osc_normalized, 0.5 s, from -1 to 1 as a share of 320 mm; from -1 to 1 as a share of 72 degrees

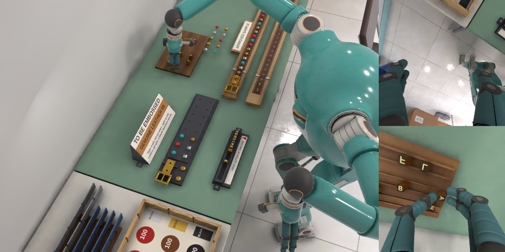R 578 -357 44, 2 4 -100, 9 100 4, 18, tips 0 -18 146, 12 17 146, -12 17 147. L 330 480 234, 0 0 -100, 0 -100 0, 126, tips 0 75 145, 12 -74 147, -12 -74 147. Base. Camera 634 978 1394, -5 -60 -80, -100 9 0

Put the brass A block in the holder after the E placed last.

[0.000, -0.001, -0.014, 0.000, 0.000, 0.000, 0.86, 0.000, 0.016, 0.000, 0.000, -0.010, 0.001, 0.000, -0.017, 0.000, 0.000, 0.000, 0.000, 0.000, 0.000, 0.000, -1.00, 0.000, 0.000, 0.000, 0.000, 0.000, 0.000, 0.000, 0.000, 0.000, 0.000, 0.000, 0.000]
